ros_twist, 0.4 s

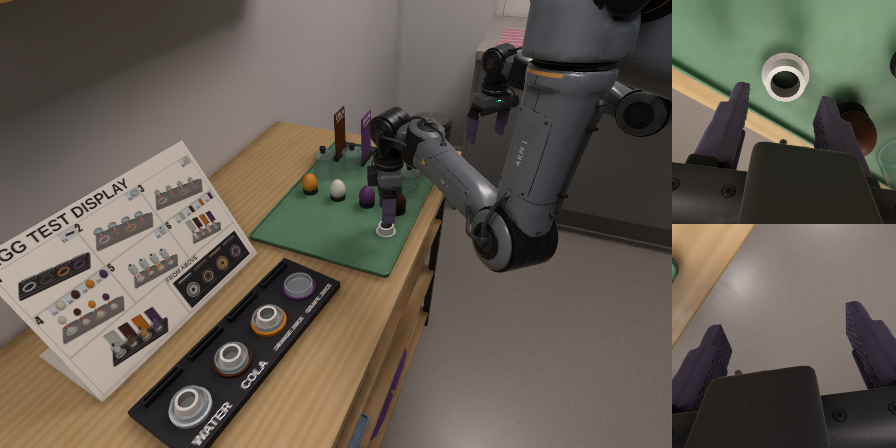R 523 -148 92, 0 0 -100, 0 -100 0, 94. L 374 272 72, -1 1 -100, 90 -43 -1, 54. Base. Camera -299 709 680, 71 -32 -63, -44 -89 -4

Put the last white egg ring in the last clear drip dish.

right_twist: {linear: {x: 0.000, y: 0.000, z: 0.000}, angular: {x: 0.00, y: 0.00, z: 0.00}}
right_gripper: {position: 0.094}
left_twist: {linear: {x: 0.002, y: -0.004, z: -0.003}, angular: {x: 0.00, y: 0.00, z: 0.00}}
left_gripper: {position: 0.054}
cmd_vel: {linear: {x: 0.000, y: 0.000}, angular: {z: 0.000}}
